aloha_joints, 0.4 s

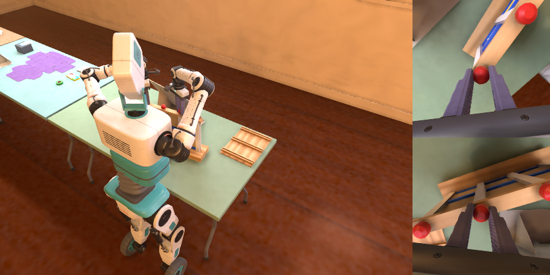R joints 124 -6 -118 75 133 -74 82, 446 65 313, 0 0 -100, 30 95 0, 27. L joints 100 63 -84 111 100 -102 -169, 410 296 313, 0 0 -100, -63 -78 0, 28. Torso joints 393. Base. Camera -609 -839 1334, 62 42 -66, 57 -82 1
[1.737, 1.096, -1.463, 1.942, 1.742, -1.780, -2.949, 0.22, 2.167, -0.096, -2.067, 1.307, 2.320, -1.285, 1.438, 0.21, 0.393, 0.000, 0.000, 0.000]

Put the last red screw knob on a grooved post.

[1.406, 1.036, -1.052, 1.945, 1.630, -1.955, -3.002, 0.00, 2.175, -0.102, -2.082, 1.310, 2.335, -1.274, 1.525, 0.00, 0.394, 0.000, 0.000, 0.000]
